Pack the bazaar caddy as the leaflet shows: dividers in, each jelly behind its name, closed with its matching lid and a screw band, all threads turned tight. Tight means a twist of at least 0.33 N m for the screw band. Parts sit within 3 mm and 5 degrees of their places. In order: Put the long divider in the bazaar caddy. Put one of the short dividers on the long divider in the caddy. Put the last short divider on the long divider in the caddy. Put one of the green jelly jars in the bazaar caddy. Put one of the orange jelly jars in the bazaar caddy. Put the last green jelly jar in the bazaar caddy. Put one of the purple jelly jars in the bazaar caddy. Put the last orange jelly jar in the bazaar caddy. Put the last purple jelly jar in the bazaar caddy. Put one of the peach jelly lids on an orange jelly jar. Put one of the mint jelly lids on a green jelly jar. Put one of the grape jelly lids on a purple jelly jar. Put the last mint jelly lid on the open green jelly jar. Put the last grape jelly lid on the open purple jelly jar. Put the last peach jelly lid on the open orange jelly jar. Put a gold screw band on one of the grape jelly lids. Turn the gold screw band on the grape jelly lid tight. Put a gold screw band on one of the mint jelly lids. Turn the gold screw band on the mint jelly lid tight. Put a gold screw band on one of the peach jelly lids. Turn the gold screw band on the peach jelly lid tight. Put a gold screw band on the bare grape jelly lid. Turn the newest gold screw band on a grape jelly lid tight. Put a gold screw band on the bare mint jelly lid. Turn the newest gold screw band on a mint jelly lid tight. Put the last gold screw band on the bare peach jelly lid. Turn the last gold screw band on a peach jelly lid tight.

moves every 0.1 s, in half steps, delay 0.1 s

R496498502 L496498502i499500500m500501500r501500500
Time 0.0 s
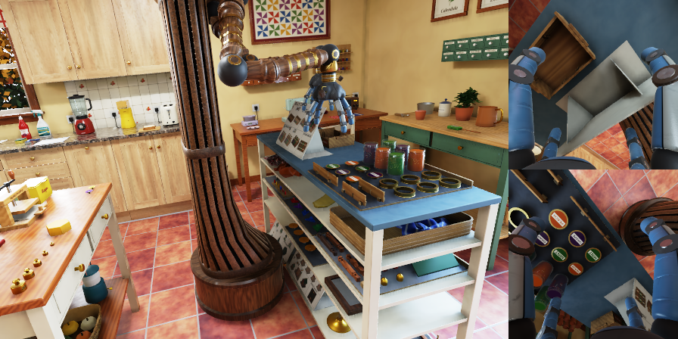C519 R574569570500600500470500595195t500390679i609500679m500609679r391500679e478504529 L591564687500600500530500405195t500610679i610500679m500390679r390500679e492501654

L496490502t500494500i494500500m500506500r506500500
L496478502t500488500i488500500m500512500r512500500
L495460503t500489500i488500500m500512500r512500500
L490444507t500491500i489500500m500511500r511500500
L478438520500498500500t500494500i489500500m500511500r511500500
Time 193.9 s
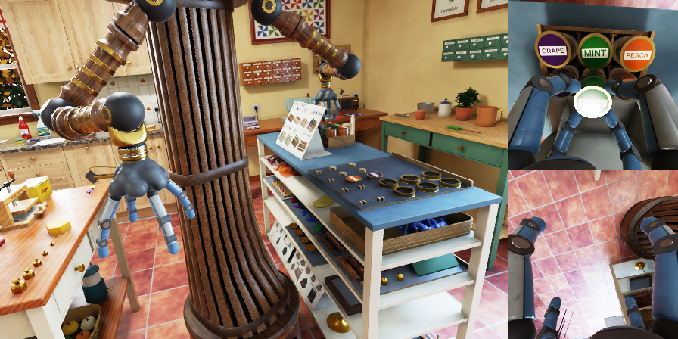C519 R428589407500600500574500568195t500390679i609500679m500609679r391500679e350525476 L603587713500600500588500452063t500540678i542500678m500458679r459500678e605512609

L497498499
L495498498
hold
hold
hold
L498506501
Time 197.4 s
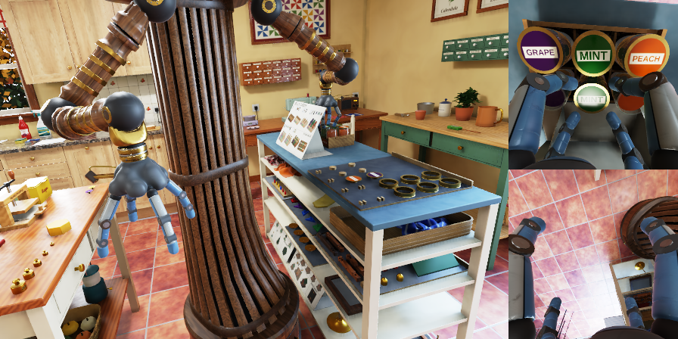C519 R428589407500600500574500568195t500390679i609500679m500609679r391500679e350525476 L603596711500600500588500453077t500549679i548500679m500452679r451500678e602516609

L519470426e516494428
L528484402498502501500e510502406
L531494391498504501500e502506394
L531498387e495502391
L533500386498502501500
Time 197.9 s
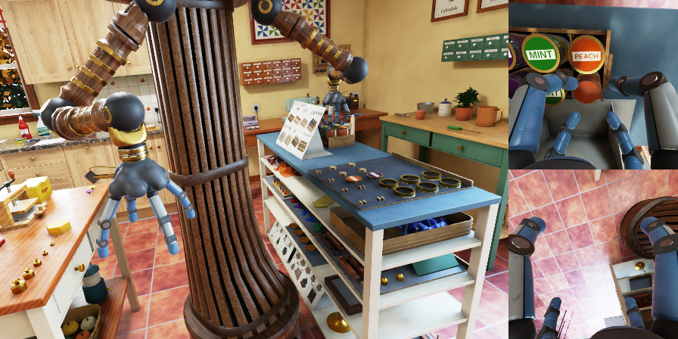C519 R428589407500600500574500568195t500390679i609500679m500609679r391500679e350525476 L610591687500600501587500451077t500549679i548500679m500452679r451500678e605515586

L533502386498502501500
L533506386498504501500
L533508386
L533510386498502501500e477482402
L533510386496504502500
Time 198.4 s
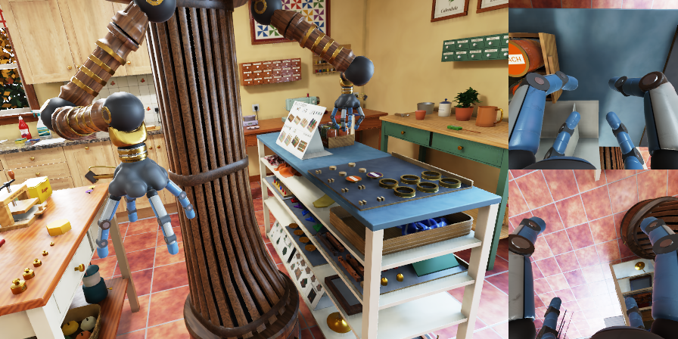C519 R428589407500600500574500568195t500390679i609500679m500609679r391500679e350525476 L620592655500600501586501449077t500549679i548500679m500452679r451500678e599515556

L530508385
L524508386498502501500
L515508386499504498500
L502508386
L490508385498502501500
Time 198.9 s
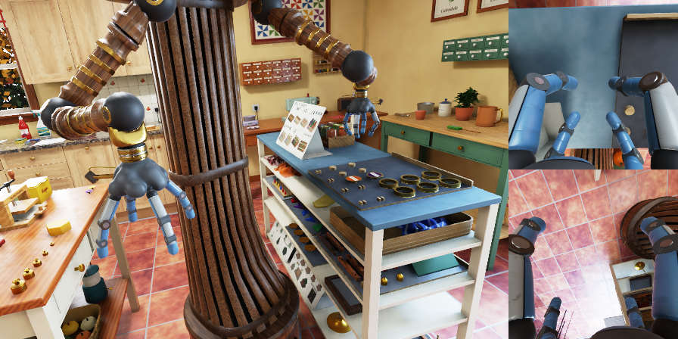C519 R428589407500600500574500568195t500390679i609500679m500609679r391500679e350525476 L626595623501600501584500446077t500549679i548500679m500452679r451500678e588510530

L487508384498502501500
L485508383498504501500
L483508384e433466423
L483510384498504501500e434462430
L484510385e431462436
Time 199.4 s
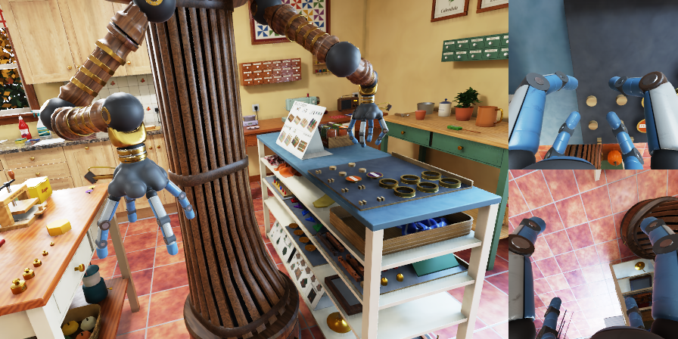C519 R427590407500600500574500568195t500390679i609500679m500609679r391500679e350525476 L622597589501600500583500444077t500549679i548500679m500452679r451500678e569503507

L484508385499502503500e427464442
L486510385499504503500
L486512391
L486516400
L489524423500502500500
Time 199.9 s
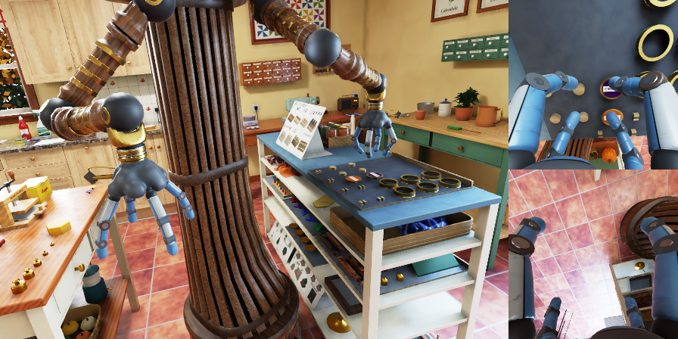C519 R427590407500600500574500568195t500390679i609500679m500609679r391500679e350525476 L618600557500600500581500442077t500549679i548500679m500452679r451500678e550494491

L493528450
L497526477
L499520494
hold
L500502504
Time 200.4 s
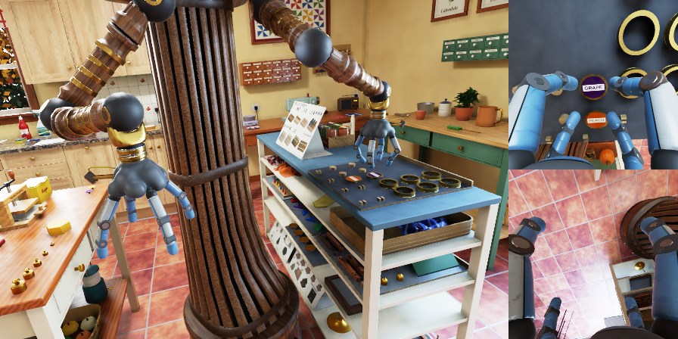C519 R427589407500600500574500568195t500390679i609500679m500609679r391500679e350525476 L616607547500600501581501441077t500549679i548500679m500452679r451500678e542493489

hold
hold
hold
hold
L502500504
L503500505
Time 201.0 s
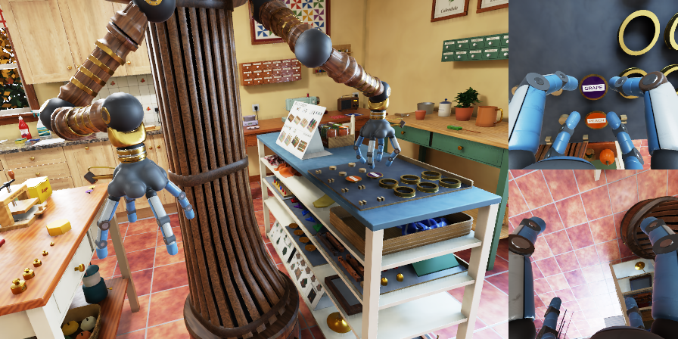C519 R427590407500600500574500568195t500390679i609500679m500609679r391500679e350525476 L616607547500600501581500441077t500549679i548500679m500452679r451500678e542493489

hold
hold
hold
L498514501
L498532501498502501500
L499550503
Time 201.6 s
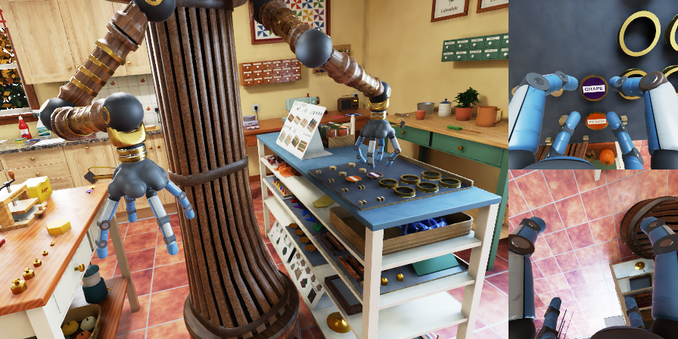C519 R427590407500600500574500568195t500390679i609500679m500609679r391500679e350525476 L617608547500600501581500441077t500549679i548500679m500452679r451500678e543494489

L499558503
L499546503499500498500
L499528503
hold
L499502503
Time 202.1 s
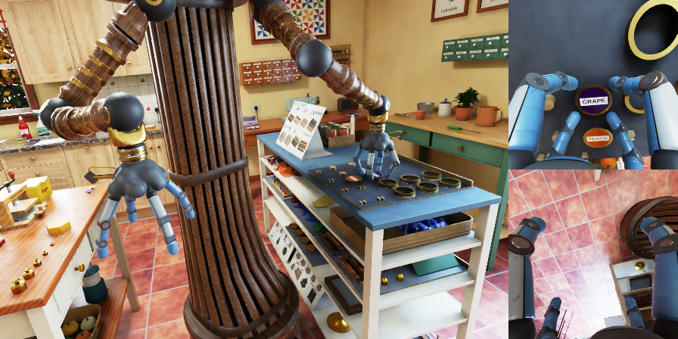C519 R428589407500600500574500568195t500390679i609500679m500609679r391500679e350525476 L616620547500600500580500440077t500549679i548500679m500452679r451500678e543501493

hold
hold
Lt500497500i498500500m500503500r502500500
Lt500495500i496500500m500505500r504500500
hold
Lt500495500i496500500m500505500r504500500
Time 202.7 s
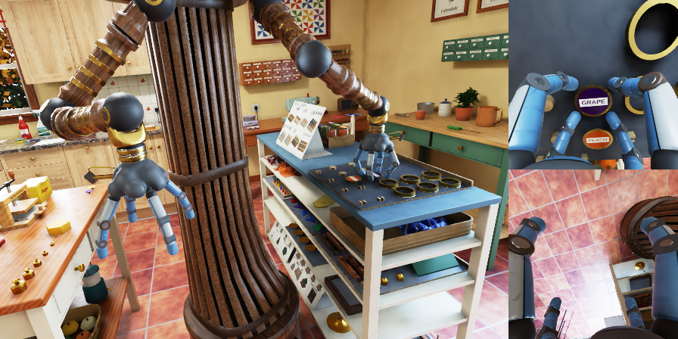C519 R427590407500600500574500568195t500390679i609500679m500609679r391500679e350525476 L616620547500600500580500440072t500546679i547500678m500454679r453500678e543501493

Li496500500m500504500r504500500
Lt500501500i500500501m500501500r501500500
Lt500498499i497500499m500503499r503500499
Lm500503499
hold
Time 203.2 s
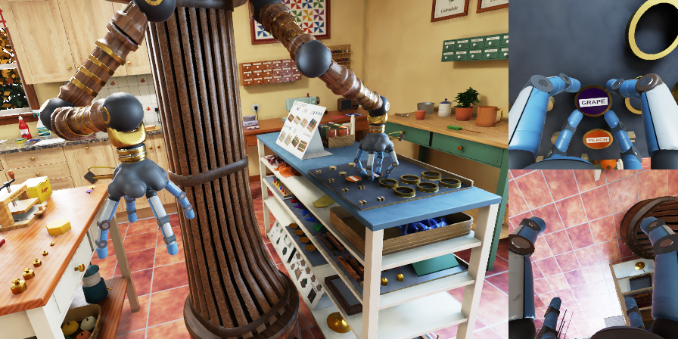C519 R427590407500600500574500568195t500390679i609500679m500609679r391500679e350525476 L616620547500600500580500440063t500542678i542500678m500459679r458500678e543501493

Lt500498500
Li499500500
hold
hold
L500484504
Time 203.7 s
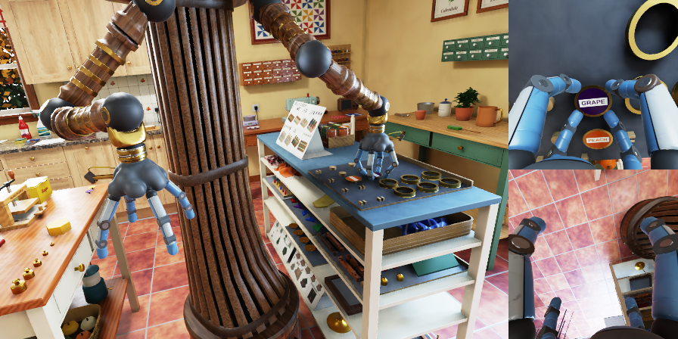C519 R427590407500600500574500568195t500390679i609500679m500609679r391500679e350525476 L616620547500600500580500440062t500541679i541500678m500459678r458500678e543501493

L502468508
L503454525
L506448548
L510456580
L516468606
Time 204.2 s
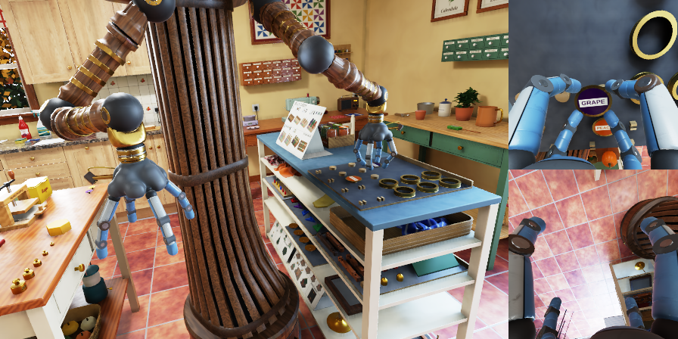C519 R427590406500600500574500568195t500390679i609500679m500609679r391500679e350525476 L617610555500600500580500440062t500541679i541500678m500459678r458500678e545498492

L518476623500498500500
L517480625
L517482625
L517480625500498500500
L517480625
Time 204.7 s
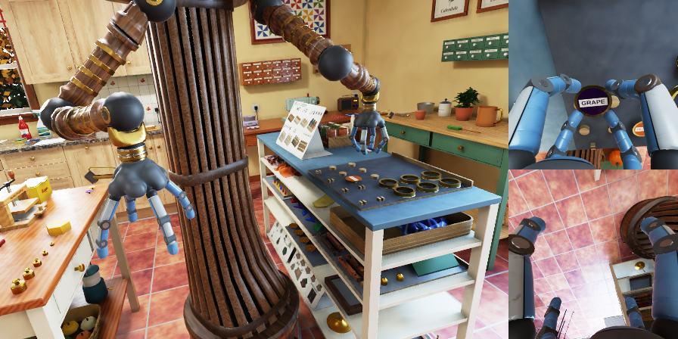C519 R427589407500600500574500568195t500390679i609500679m500609679r391500679e350525476 L622603588500600500581500441062t500541679i541500678m500459678r458500678e562506504

L517482625
L515482626500498500500e573520580
L513482627e571516585
L506482626e561518588
L496480624e551518586
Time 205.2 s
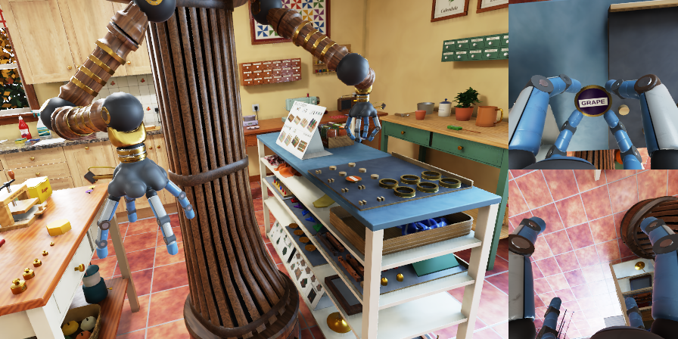C519 R427589407500600500574500568195t500390679i609500679m500609679r391500679e350525476 L626598622499600500582500442062t500541679i541500678m500459678r458500678e583512526

L482480622502498499500e545518587
L470480621e539516588
L465480620
L463480620
L463482620501498497500
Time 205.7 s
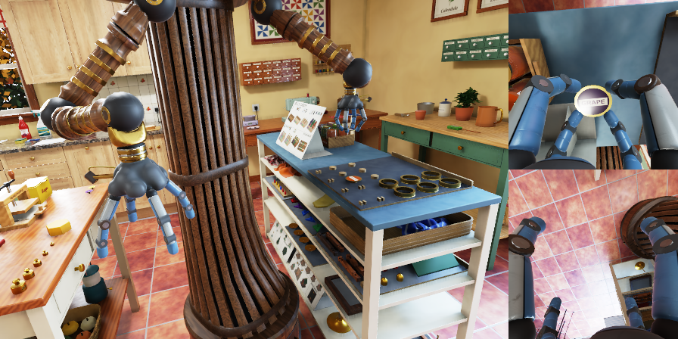C519 R427589407500600500574500568195t500390679i609500679m500609679r391500679e350525476 L620593655499600500582500443062t500541679i541500678m500459678r458500678e596517552

L463482620
L463480620
L463480620502498499500e522490607
L462480619
L464480618
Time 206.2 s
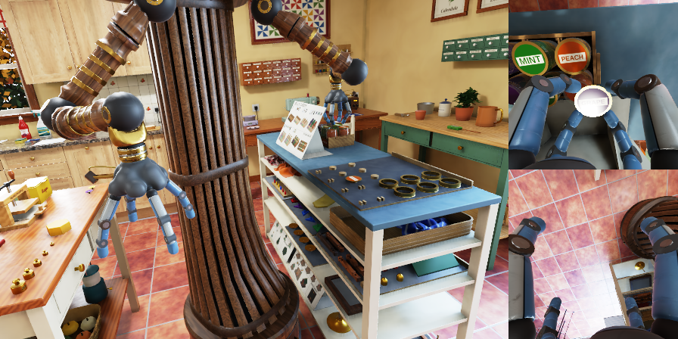C519 R428589407500600500574500568195t500390679i609500679m500609679r391500679e350525476 L610588689500600499583500444062t500541679i541500678m500459678r458500678e603517583

L462480619502498499500
L462480619
L465482615e494472610
L468488607e489472601
L474500584
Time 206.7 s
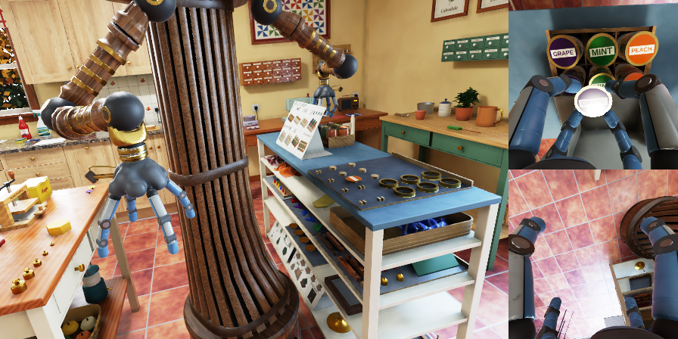C519 R428589407500600500574500568195t500390679i609500679m500609679r391500679e350525476 L601583721500600499583499445062t500541679i541500678m500459678r458500678e603512615

L483512557
L492518529
L497518508
L501510497
hold
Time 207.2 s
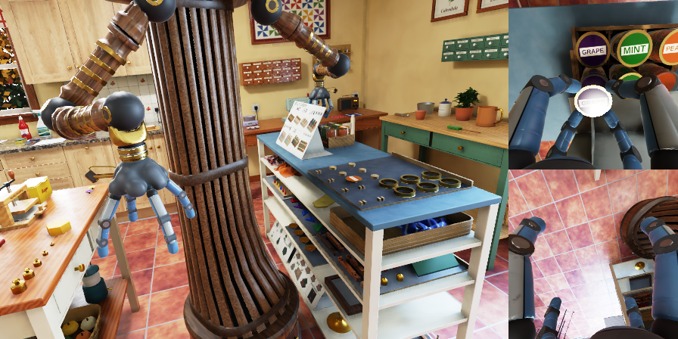C519 R428589407500600500574500568195t500390679i609500679m500609679r391500679e350525476 L597587732500600499583500445062t500541679i541500678m500459678r458500678e599510629

hold
hold
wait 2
L497498499
L496498497
hold
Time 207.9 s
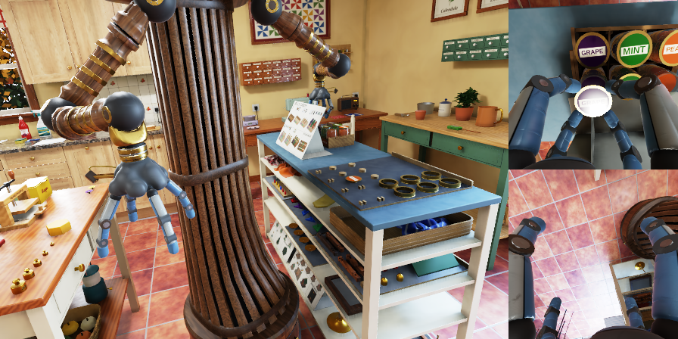C519 R428589407500600500574500568195t500390679i609500679m500609679r391500679e350525476 L598587732500600500583500445062t500541679i541500678m500459678r458500678e599510629

hold
L496498500500498500500
hold
L498502501500500500500
L498510501
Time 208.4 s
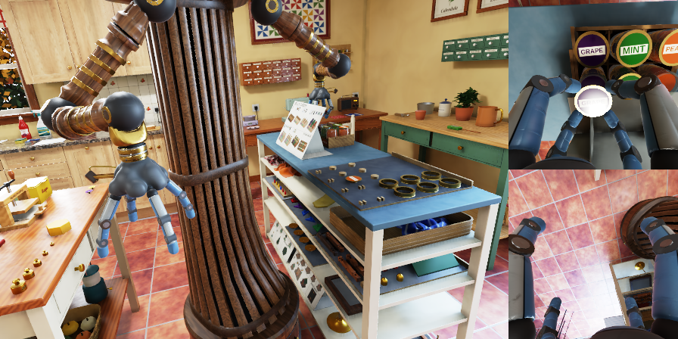C519 R428589407500600500574500568195t500390679i609500679m500609679r391500679e350525476 L597587732500600500584500446062t500541679i541500678m500459678r458500678e599510628

L498522501
L497534499
L497536499
L498534501
L498526501
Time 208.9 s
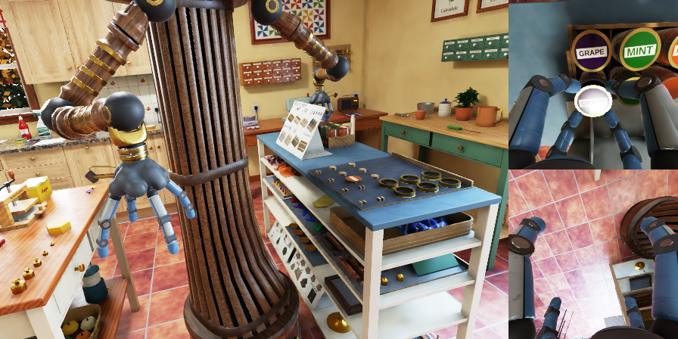C519 R428589407500600500574500568195t500390679i609500679m500609679r391500679e350525476 L598594732500600500584500445062t500541679i541500678m500459678r458500678e597513629

L497518499
L497510499
L497506499
hold
hold
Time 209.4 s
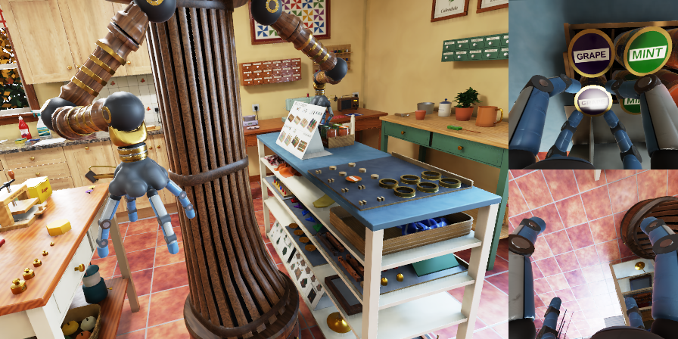C519 R428589407500600500574500568195t500390679i609500679m500609679r391500679e350525476 L598599732500600500584500445062t500541679i541500678m500459678r458500678e596514629

L496500502
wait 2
L497500499
Li499499500r501500500
Lt500499500i500499500m500501500
Lt500501500i501500500m500499500r499500500
L498498501t500502500m500498500r498500500
Lt500502500i502500500m500498500r497500500
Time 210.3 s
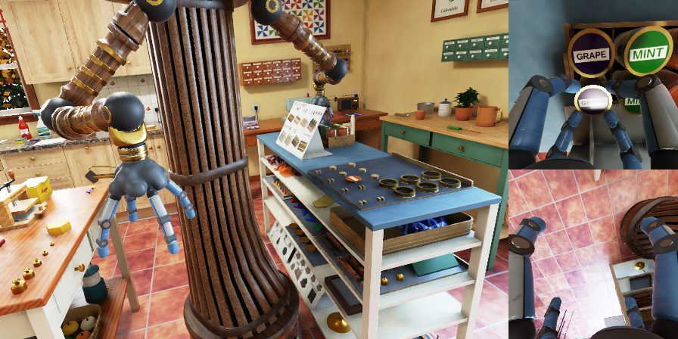C519 R428589407500600500574500568195t500390679i609500679m500609679r391500679e350525476 L598599732500600500584500445064t500542679i542500678m500458679r458500678e596515629

Lt500503500i503500500m500497500r497500500
L497498499t500506500i506500500m500494500r495500500
Lt500505500
Lr497500501
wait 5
L497484499
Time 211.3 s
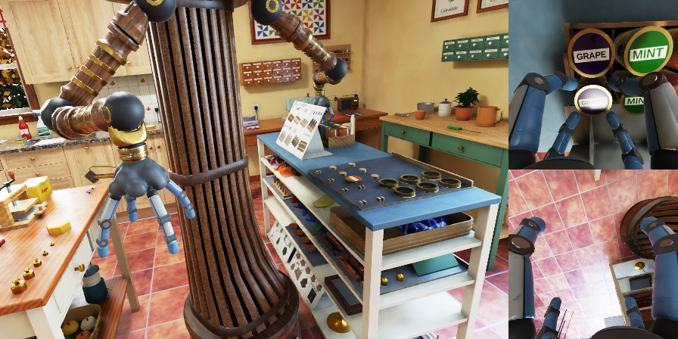C519 R428589407500600500574500568195t500390679i609500679m500609679r391500679e350525476 L598599732500600500584500445077t500549679i548500678m500452679r452500679e596515629

L498470492e513488491
L506462472
L515464448
L521474421
L528484397
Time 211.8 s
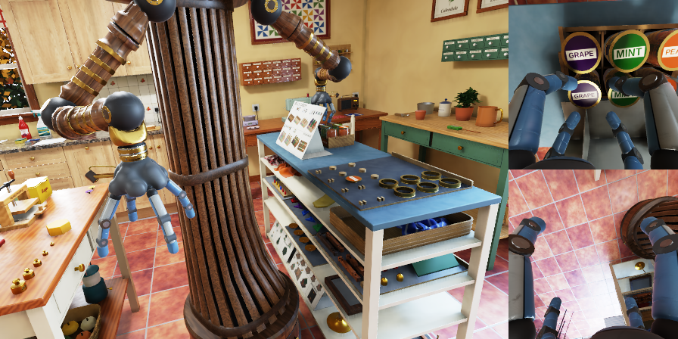C519 R428589407500600500574500568195t500390679i609500679m500609679r391500679e350525476 L599592726501600500584500445077t500549679i548500678m500452679r452500679e600513622

L532494384498498501500e519514388
L533498381e513510387
L531500382e504510386
L531502382e498508387
L531502382e493502390
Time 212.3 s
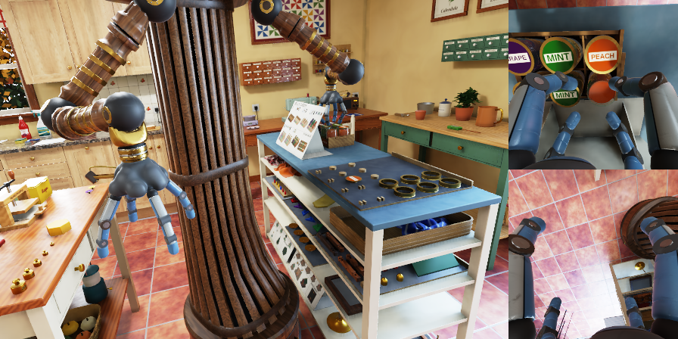C519 R428589407500600500574500568195t500390679i609500679m500609679r391500679e351525476 L608590695501600501584500446077t500549679i548500678m500452679r452500679e603518591

L534502383e488498390
L534504383e483494393
L533506381e479492394
L533508381498498501500e476488396
L534508383e473484400
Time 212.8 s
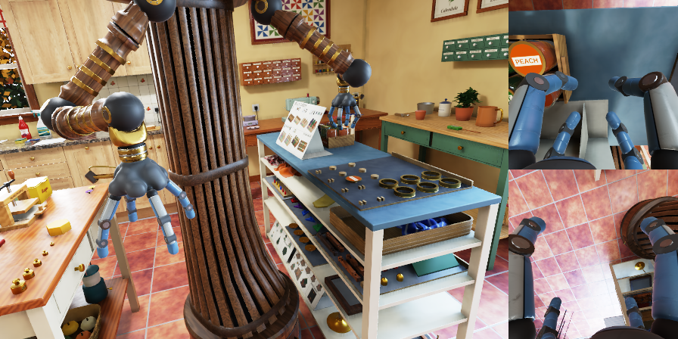C519 R428589407500600500574500568195t500390679i609500679m500609679r391500679e350525476 L618591662501600501584500446077t500549679i548500678m500452679r452500679e599517560

L531508382
L526508385
L511508386
L495508386
L476508387
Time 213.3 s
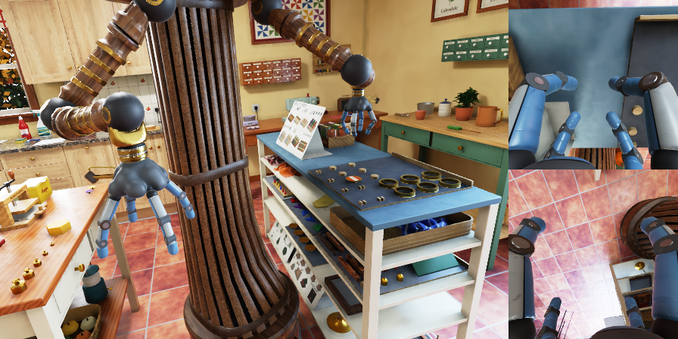C519 R428589407500600500574500568195t500390679i609500679m500609679r391500679e350525476 L625594629501600501585500447077t500549679i548500678m500452679r452500679e588513533

L462508387
L454508389498498501500
L453508390
L454508389
L454510389
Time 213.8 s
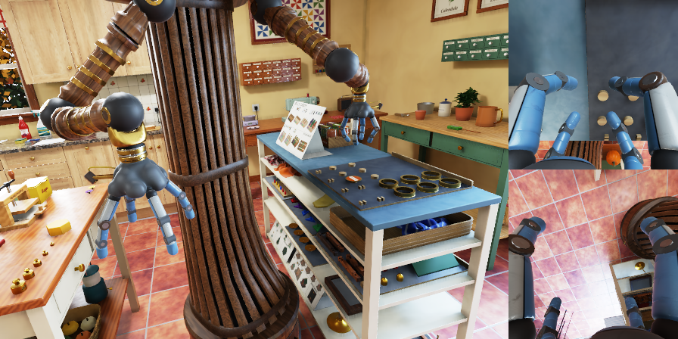C519 R427590407500600500574500568195t500390679i609500679m500609679r391500679e350525476 L615596597501600501585499448077t500549679i548500678m500452679r452500679e567507507

L454510389
L455508391
L455508391
L455510391
L455512395
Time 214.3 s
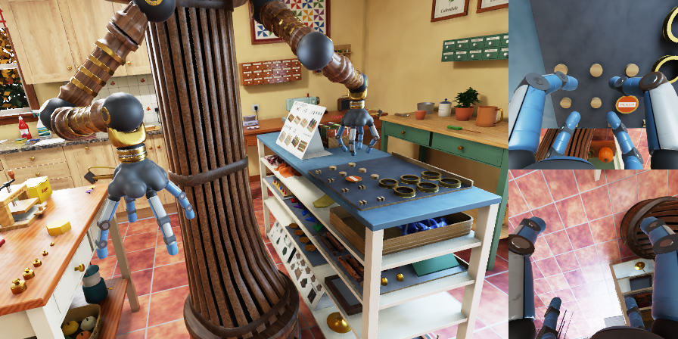C519 R427590407500600500574500568195t500390679i609500679m500609679r391500679e350525476 L602598566501600501585499448077t500549679i548500678m500452679r452500679e541494489

L459514402
L469522424
L480528450
L491526478498498501500
L497520495
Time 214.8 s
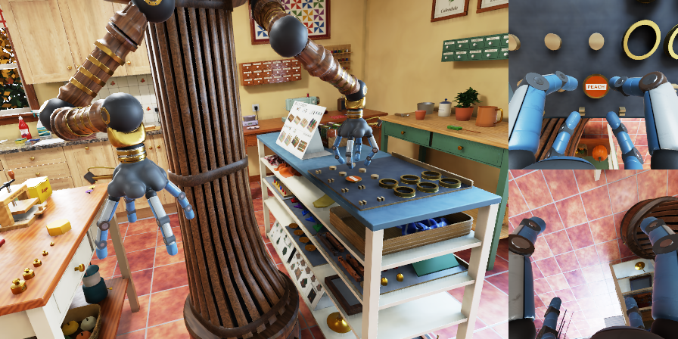C519 R427590406500600500574500568195t500390679i609500679m500609679r391500679e350525476 L592604542501600501585500448077t500549679i548500678m500452679r452500679e524484482

L499510503
hold
L499500503
hold
hold
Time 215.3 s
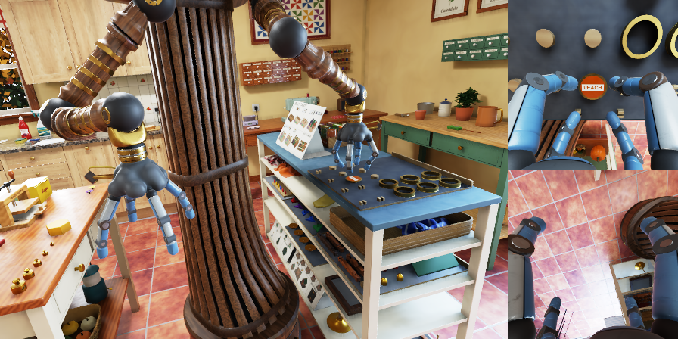C519 R427590407500600500574500568195t500390679i609500679m500609679r391500679e350525476 L592607541500600500586500448077t500549679i548500678m500452679r452500679e523485482

hold
L503500505
L504500507
L503500505
hold
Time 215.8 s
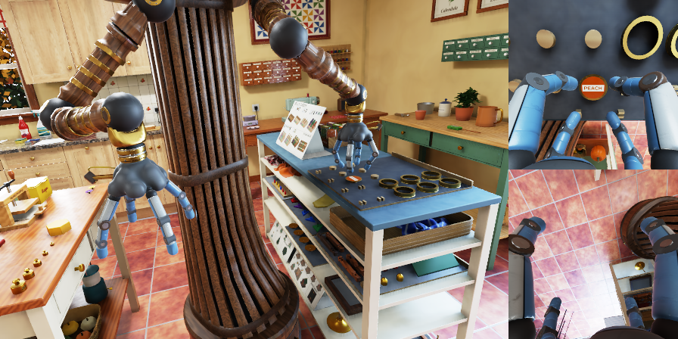C519 R427590407500600500574500568195t500390679i609500679m500609679r391500679e350525476 L592607541500600500586500448077t500549679i548500678m500452679r452500679e524486482

hold
L499514503
L499532503500502500500
L499548503
L499558503
L500546504
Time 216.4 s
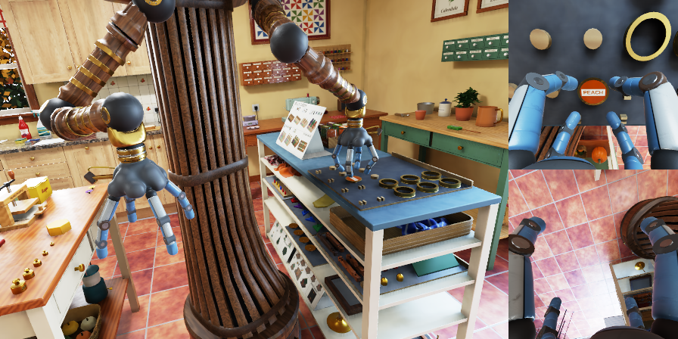C519 R427590407500600500574500568195t500390679i609500679m500609679r391500679e350525476 L592613541500600500585500448077t500549679i548500678m500452679r452500679e524490484

L499526503
L499510503
L499502503
hold
hold
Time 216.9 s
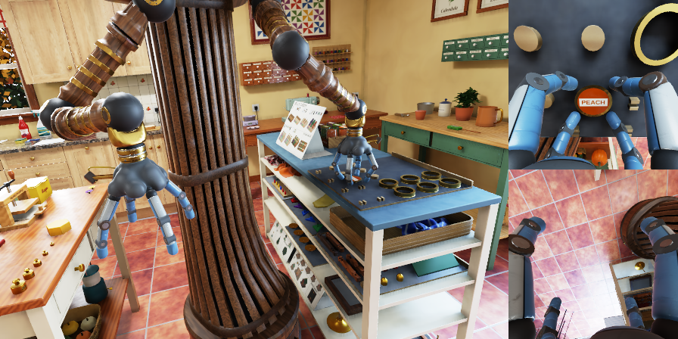C519 R427590407500600500574500568195t500390679i609500679m500609679r391500679e350525476 L592620541500600500585500448077t500549679i548500678m500452679r452500679e525494486

Lt500497500i498500500m500502500r503500500
Lt500495500i496500500m500504500r505500500
Lt500495500m500504500r505500500
Lt500495500i496500500m500504500r505500500
Li496500500m500504500
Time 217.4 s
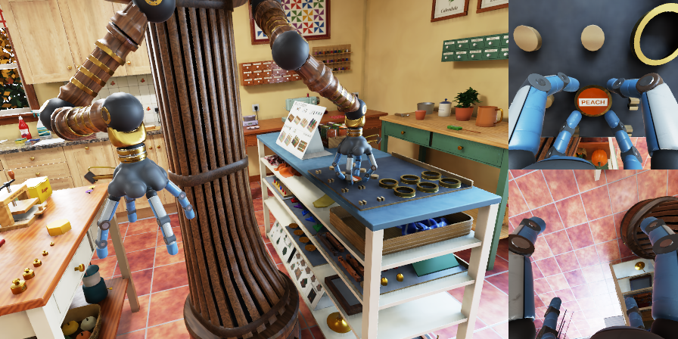C519 R427590407500600500574500568195t500390679i609500679m500609679r391500679e350525476 L592620541500600500585500448069t500544679i545500678m500455679r456500679e525494486

hold
Lt500498499m500503499r503500499
hold
Lt500498499i498500499r504500499
hold
Lr502500500
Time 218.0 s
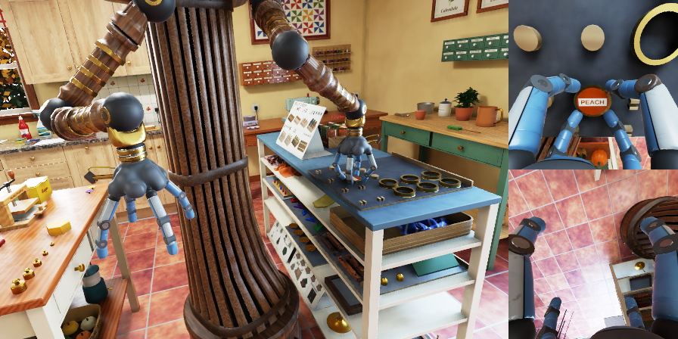C519 R427590407500600500574500568195t500390679i609500679m500609679r391500679e350525476 L592620541500600500585500448063t500541678i542500678m500458678r459500679e525494486

hold
hold
L500486504
L502468508
L510454524
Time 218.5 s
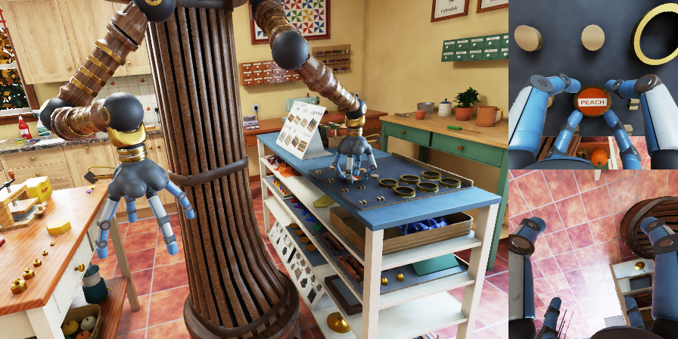C519 R427590407500600500574500568195t500390679i609500679m500609679r391500679e350525476 L592619541500600500585500448063t500541678i542500678m500458678r459500679e525493486

L518448547
L531452576
L540464600500498500500e566530526
L546474616e578544537
L547478618498498501500e586546544
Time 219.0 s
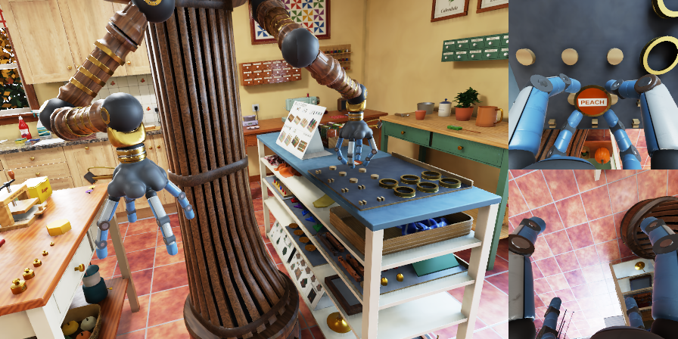C519 R427590407500600500574500568195t500390679i609500679m500609679r391500679e350525476 L598607557501600500585500448063t500541678i542500678m500458678r459500679e535494487

L547478618
L547478618500498500500
L545478618
L547478618
L547478618500498500500
